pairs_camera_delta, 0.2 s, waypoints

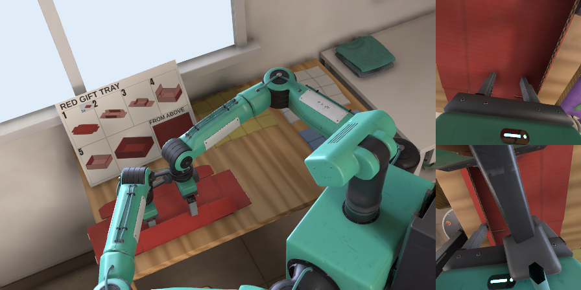R -94 166 1545, 8 67 74, -40 -66 64, 100. L -208 238 1550, 9 68 72, 41 64 -65, 55. Base. Camera 2040, -9 -68 -72

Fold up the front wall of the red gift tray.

R: position x=+0 y=+0 z=-3 rotation rx=+0.0 ry=+0.4 rz=+0.3 grip=-1 | L: position x=+1 y=+10 z=+11 rotation rx=+0.0 ry=+0.1 rz=-0.1 grip=-1 | base forward=+0 left=+0 turn_left=+0.0
